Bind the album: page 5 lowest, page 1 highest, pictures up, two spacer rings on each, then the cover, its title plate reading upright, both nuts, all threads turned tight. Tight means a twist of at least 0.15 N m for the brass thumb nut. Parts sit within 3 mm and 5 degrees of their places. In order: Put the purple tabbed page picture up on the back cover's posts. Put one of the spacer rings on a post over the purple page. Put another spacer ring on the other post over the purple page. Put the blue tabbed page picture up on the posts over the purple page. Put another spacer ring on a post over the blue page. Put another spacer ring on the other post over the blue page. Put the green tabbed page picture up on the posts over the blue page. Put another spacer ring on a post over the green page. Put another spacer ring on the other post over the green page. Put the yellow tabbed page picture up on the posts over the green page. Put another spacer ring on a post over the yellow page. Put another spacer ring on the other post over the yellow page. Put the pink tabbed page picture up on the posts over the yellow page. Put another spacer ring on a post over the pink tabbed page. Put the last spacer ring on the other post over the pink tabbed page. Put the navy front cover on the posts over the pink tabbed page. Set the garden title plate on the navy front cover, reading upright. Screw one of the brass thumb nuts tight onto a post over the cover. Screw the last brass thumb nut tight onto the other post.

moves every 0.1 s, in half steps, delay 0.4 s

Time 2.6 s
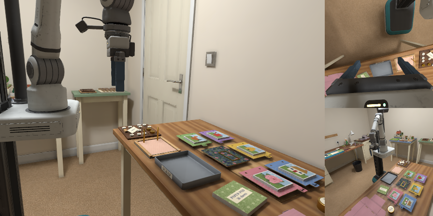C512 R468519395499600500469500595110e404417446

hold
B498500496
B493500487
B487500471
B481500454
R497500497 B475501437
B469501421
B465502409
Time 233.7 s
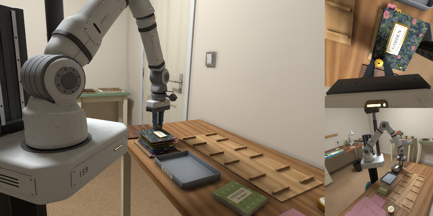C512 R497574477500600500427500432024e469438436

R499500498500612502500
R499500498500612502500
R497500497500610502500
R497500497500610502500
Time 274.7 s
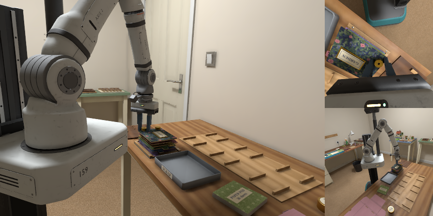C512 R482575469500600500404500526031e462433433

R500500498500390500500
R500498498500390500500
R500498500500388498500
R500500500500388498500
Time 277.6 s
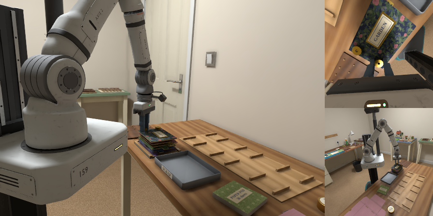C512 R482575469500600500449500414024e462433433

R500498500500610500500
R500498498502610500500
R500498500502612500500
R500498500500612500500
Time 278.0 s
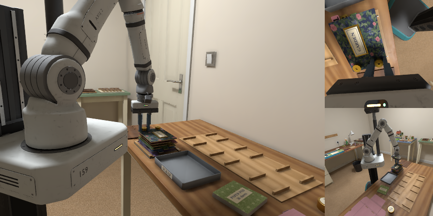C512 R482575469500600500402500480024e462433433

R500500500500612502500
R500498500500610500500
R500498500502610500500
R500498500502612500500
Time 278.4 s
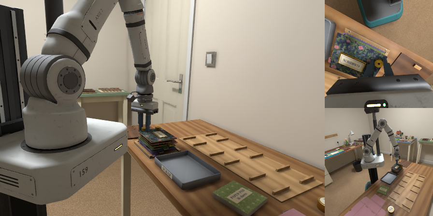C512 R482575469500600500419500558024e462433433

R499498498500612500500
R500498500500612500500
R500498500500612500500
R500498500500612500500
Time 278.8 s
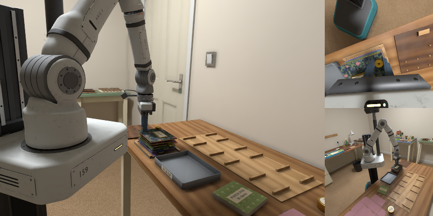C512 R482575469500600500488500599024e462433433

R500498500502610500500
R500498500502610500500
R500498500500612500500
R500498500500604500500
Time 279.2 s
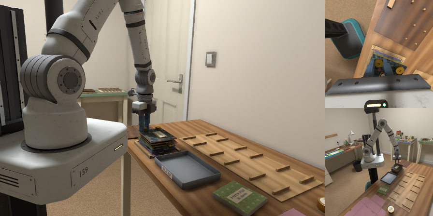C512 R482575469500600500566500575024e462433433

R500498500500564500500
R500498500500524500500
hold
hold
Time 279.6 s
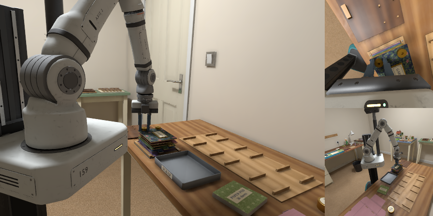C512 R482575469500600500600500503024e462433433

hold
hold
hold
R500496498
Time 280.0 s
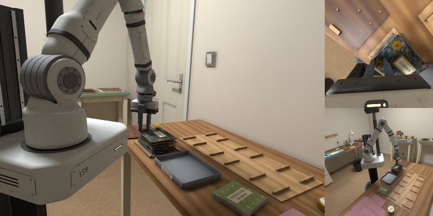C512 R482575469500600500597500474024e462433433

hold
hold
R500498500
hold
R500498500500500500510
R500498500500500500507
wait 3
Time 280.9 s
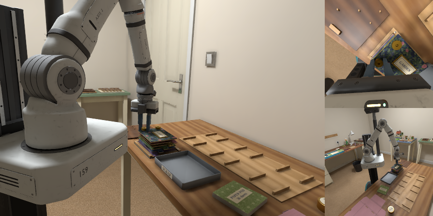C512 R482574469500600500597500474024e462433433

hold
hold
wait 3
R498500500500476500500
R498500500500432500500
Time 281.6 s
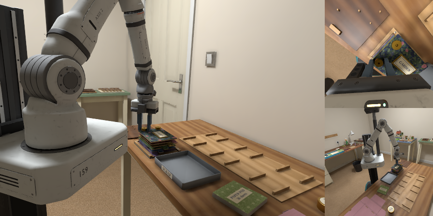C512 R482574469500600500597500474031e462433433

R500500500500400498500
R500500500500390498500
R500498500500388500500
R500498500500388500500
R500500500500390500500
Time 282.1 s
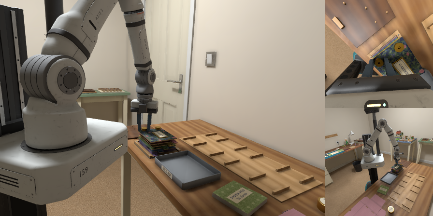C512 R482574469500600500600500497031e462433433

R500500500500390500500
R500500500498388500500
R500500498498388500500
R500500500500390500500
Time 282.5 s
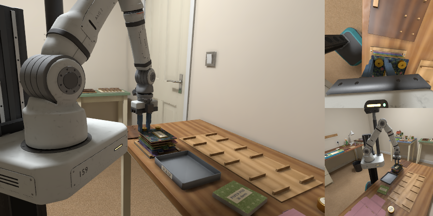C512 R482574469500600500570500571031e462433433

R500500500500390500500
R500500500500388500500
R500500500500388500500
R500500500500390500500
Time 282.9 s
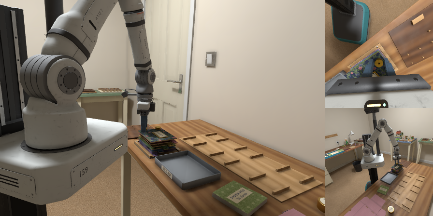C512 R482574469500600500495500600031e462433433

R500500500500390500500
R500498500500388498500
R500498500500388498500
R500500500500390500500
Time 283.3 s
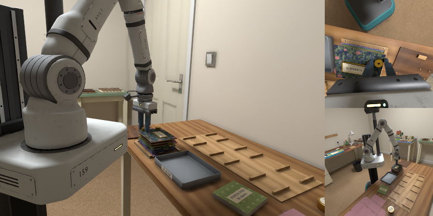C512 R482574469500600500423500564031e462433433

R500500500500390500500
R500500500500390500500
R500500498500388498500
R500500500500388498500
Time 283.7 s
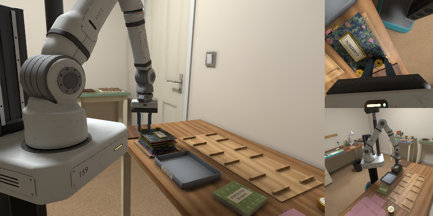C512 R482574469500600500401500486031e462433433

R500500500498390500500
R500500500498390500500
R500500500500388500500
R500498500500388500500
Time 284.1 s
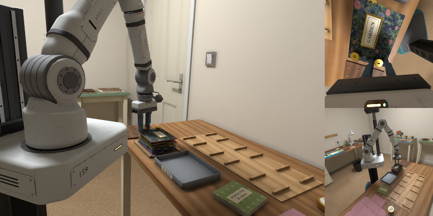C512 R482574469500600500443500418031e462433433

R500498500500390500500
R500500500500414500500
R500500500500458500500
hold
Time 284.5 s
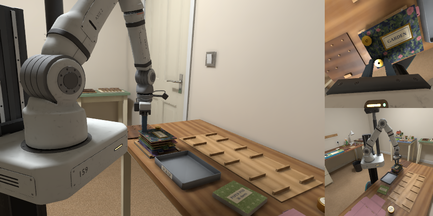C512 R482574469500600500522500403031e462433433

hold
R500500500500500500485
hold
hold
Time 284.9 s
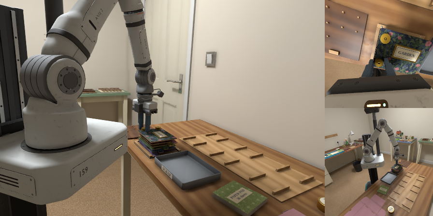C512 R482574469500600499573500432031e462433433

hold
R500500500500508500500
R500500500502546500500
R500500500502588500500
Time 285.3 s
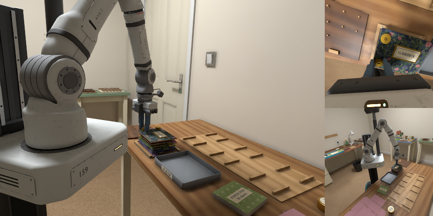C512 R482574469500600499574500432024e462433433

R500500500500606500500
R500500500500610500500
R500500498500612500500
R500500498500610500500
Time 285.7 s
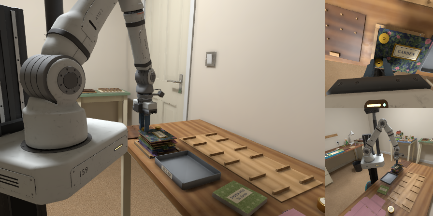C512 R482574469500600500563500423024e462433433

R500500500500610500500
R500500500500612500500
R500500500502612500500
R500498500502610500500
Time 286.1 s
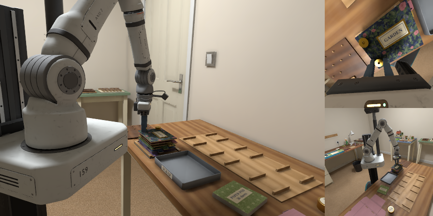C512 R482574469500600500487500401024e462433433

R500498500500610500500
R500500500500610502500
R500498500500610502500
R500498500500612500500
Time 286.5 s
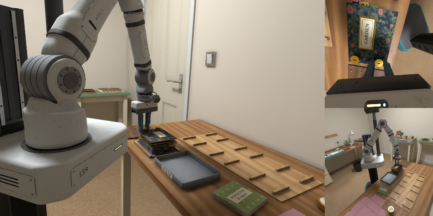C512 R482574469500600500418500442024e462433433

R500500500500612500500
R498498500502610500500
R500498500502610500500
R500498500500612500500
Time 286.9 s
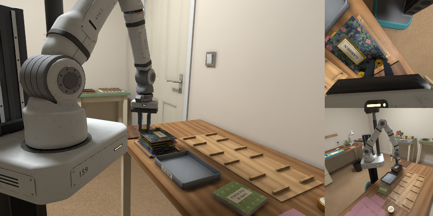C512 R482574469500600500402500520024e462433433

R500498500500612502500
R500498500502610500500
R500498500500610500500
R498498500500612500500
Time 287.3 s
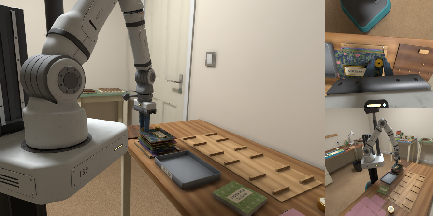C512 R482574469500600500458500591024e462433433

R500498500500612500500
R500498500502610500500
R500498500502610500500
R500498498500610500500
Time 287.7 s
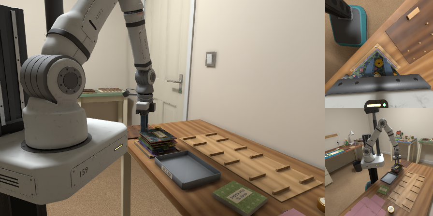C512 R482574469500600500528500596024e462433433

R500498498500612500500
R500500500500604500500
R500498500500564500500
R500498500500524500500
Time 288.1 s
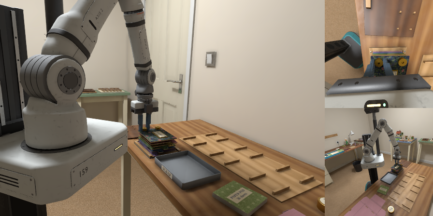C512 R482574469500600500590500544024e462433433

hold
hold
R500498500500500500510
R500498500500500500507
